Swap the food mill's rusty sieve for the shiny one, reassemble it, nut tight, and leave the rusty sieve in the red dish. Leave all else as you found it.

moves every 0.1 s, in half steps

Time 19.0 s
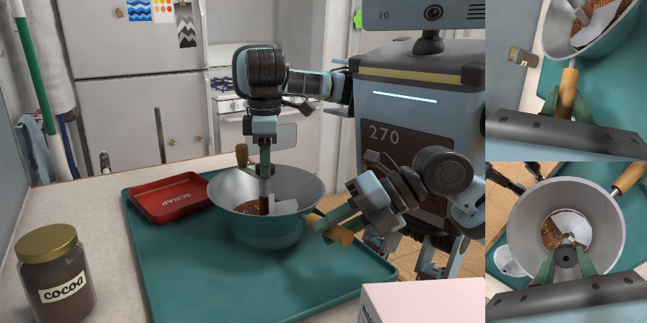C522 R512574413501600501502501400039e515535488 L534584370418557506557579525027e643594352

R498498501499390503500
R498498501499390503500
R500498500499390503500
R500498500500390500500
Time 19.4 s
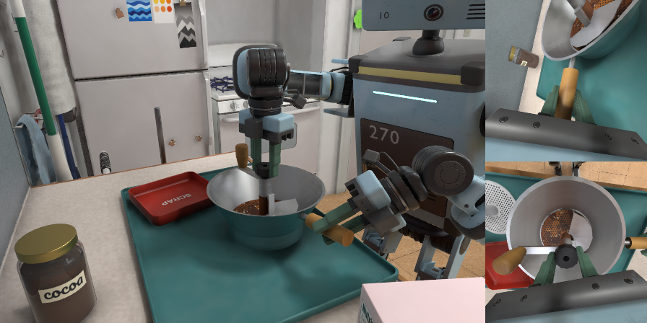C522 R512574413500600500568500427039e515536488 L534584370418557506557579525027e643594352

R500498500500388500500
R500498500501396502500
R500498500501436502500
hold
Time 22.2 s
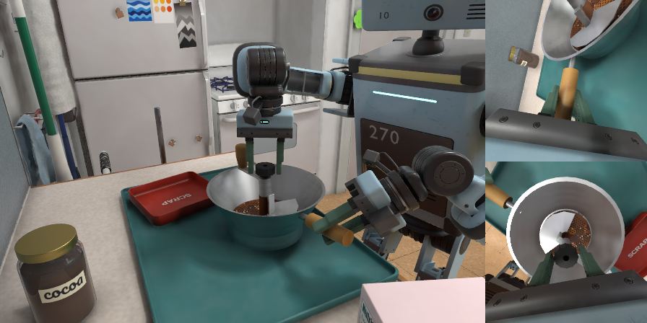C522 R512574413500600500403500523049e516533488 L534584370418557506557579525027e643594352

R501500502499610498500
R501500502500610500500e502488504
R500498500500610500500
R499498498498612501500
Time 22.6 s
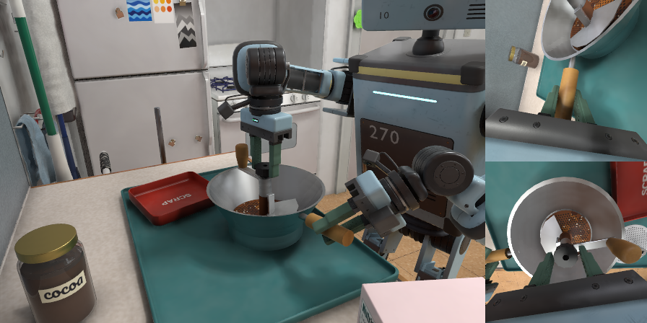C522 R512574413500600500452500587049e516531489 L534584370418557506557579525027e643594352

R500502500499612498500
R501500502499610498500
R500498500500610500500
R502500499500612500500
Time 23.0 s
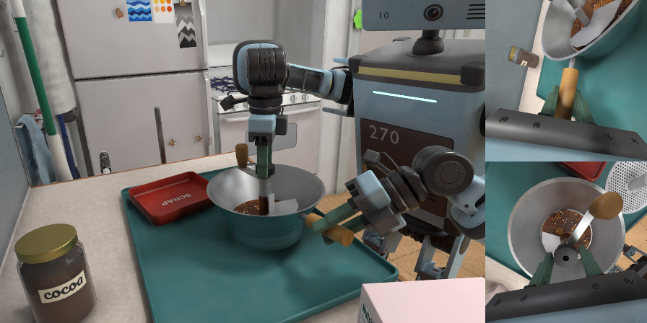C522 R512574413500600500533500595049e516529489 L534584370418557506557579525027e643594352

R502500499499610498500
R500500500497610499500
R498500501500610500500
R500500500500604500500
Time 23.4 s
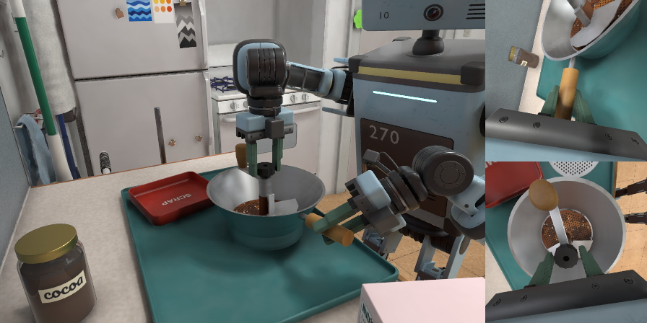C522 R512574413500600500592500540049e516528489 L534584370418557506557579525027e643594352

R502500499500564500500
hold
hold
hold
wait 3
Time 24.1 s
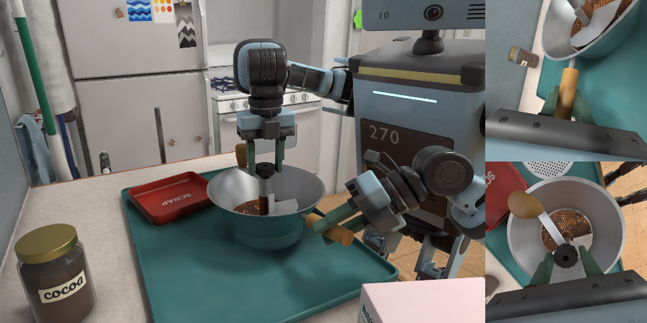C522 R512574413500600500598500522049e517527489 L534584370418557506557579525027e643594352

hold
R500500500500490500460
R500500500500474500460
R500500500500440500460
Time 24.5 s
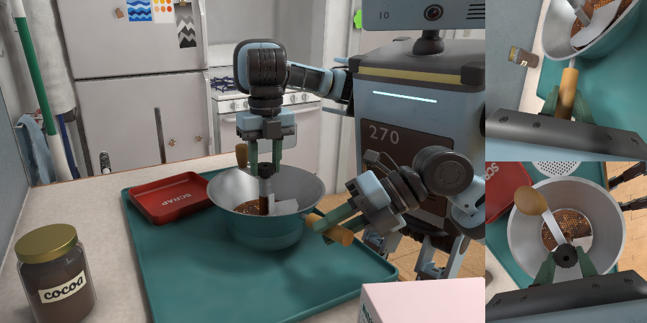C522 R512574413500600500593500537039e517527489 L534584370418557506557579525027e643594352

R500500500500408500500
R500500500500392500500
R500500500501390502500
R500500500501390502500
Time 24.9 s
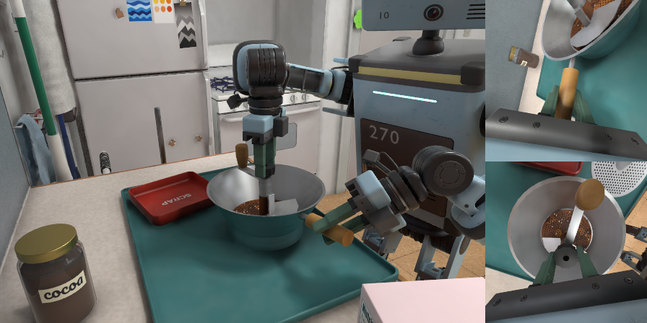C522 R512574413500600500539500592039e516529489 L534584370418557506557579525027e643594352

R500500500501388502500
R500500500501388502500
R500500500501390502500
R500500500501390502500
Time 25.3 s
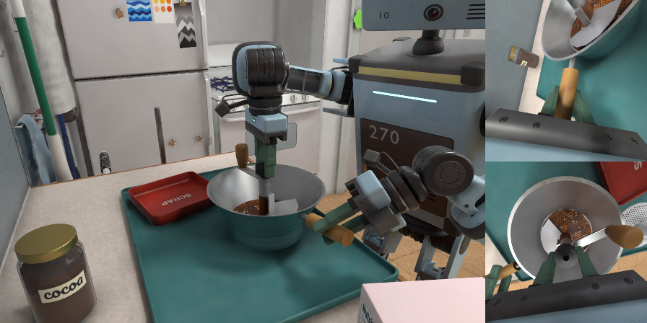C522 R512574413501600500467500594039e516531489 L534584370418557506557579525027e643594352

R500500500501388502500
R500500500500390504500
R500500500500390504500
R500500500501390502500
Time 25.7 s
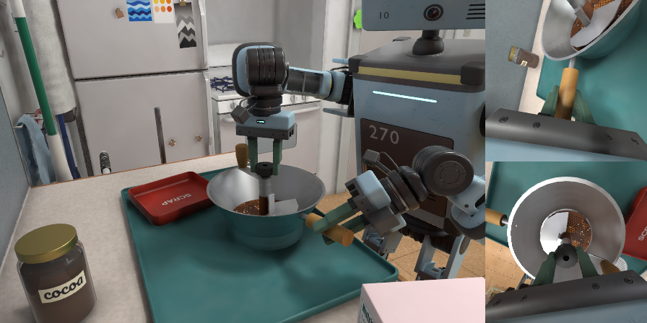C522 R512574413501600500404501529039e515533489 L534584370418557506557579525027e643594352

R500500500501388502500
R500500500502390504500
R500500500500390504500
R500500500499390503500
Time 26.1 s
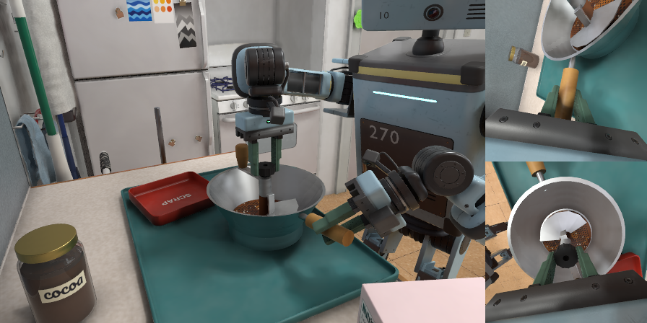C522 R512574413501600500414501448039e515534488 L534584370418557506557579525027e643594352

R500500500499390503500
R500500500500390504500
R500500500499388503500
R500498500499388503500
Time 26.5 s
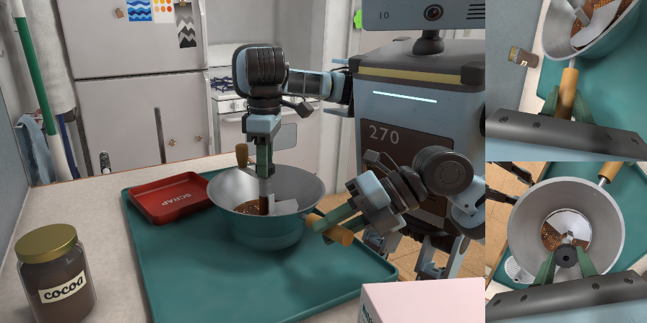C522 R512574413501600501481501402039e516535488 L534584370418557506557579525027e643594352

R500498500499390503500
R500498500499390503500
R500496500499388503500
R500496500499390503500
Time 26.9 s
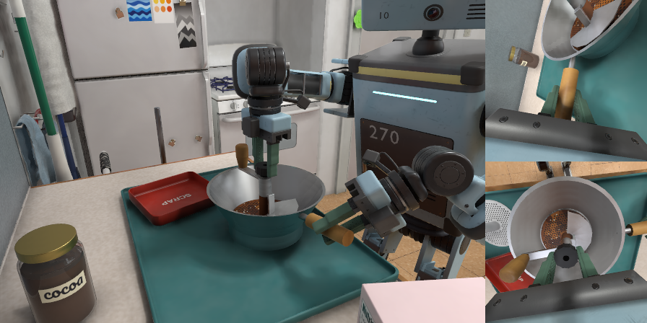C522 R512574413500600501560500420039e515535488 L534584370418557506557579525027e643594352

R500494500498390501500
R500494500499390503500
R500494500499398503500
R500494500500436500500
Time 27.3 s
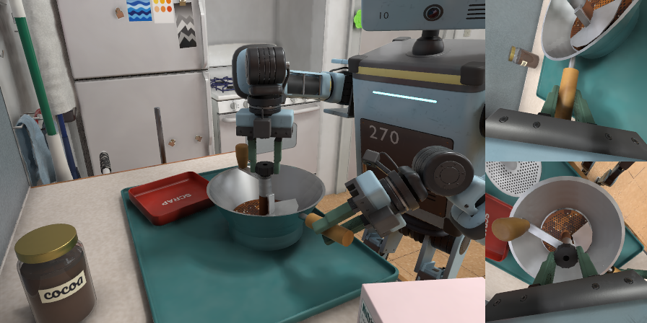C522 R512573413500600500598500478039e515536488 L534584370418557506557579525027e643594352

R501494502500476500500
hold
hold
R500484500 L500500500500500500533
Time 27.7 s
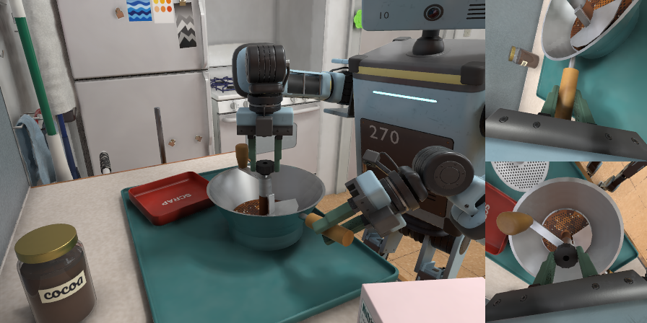C522 R512573413500600500599500489039e515536488 L534584370418557506557579525027e643594352

R500462500500506500500e507470497
R501440502500522500500e514444498
R500428504500540500500e518440501
R495432522500552500500e510444517 Le497506503
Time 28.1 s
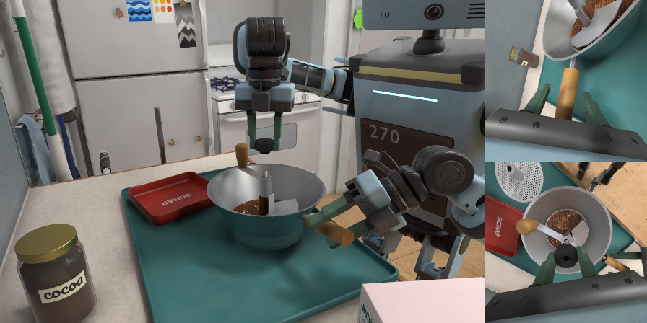C522 R512559414500600500595500468039e518526487 L534584370418557506556579525060e643594352

R485450544500558500500e496454539
R474472567500560500500e483470563
R469488585500558500500e480472586 L503494501
R468500592500558500500e480482595 L517488499
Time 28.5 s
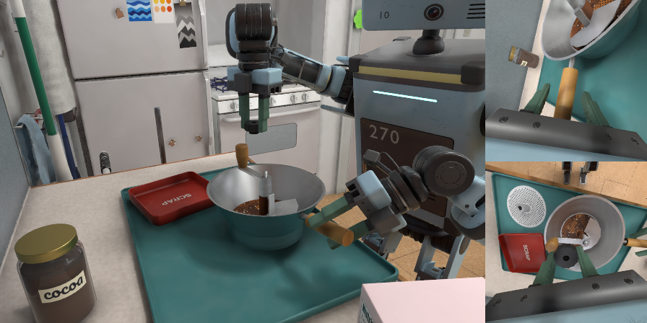C522 R506554430500600500571500430039e515518501 L535584370418557506557578525060e643594352

R469498594500560500500e482492594 L532474498500498500500
R468500592499560498500e485502591 L546464499504496498500
R468502592499558498500e489504586 L547458507508494498500
R468496592500558500500e498500585 L523454525513486500500
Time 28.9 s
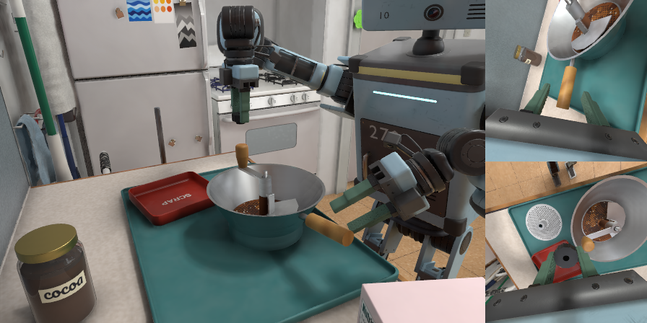C522 R499554450500600499533499406039e512517521 L544575371418557505556577530060e647592349

R466500593502560499500 L495464542522478499500
R464500594500560500500 L475468551526476499500
R466500593500558500500 L470472554526476499500
R468498592500558500500 L470474554526474499500
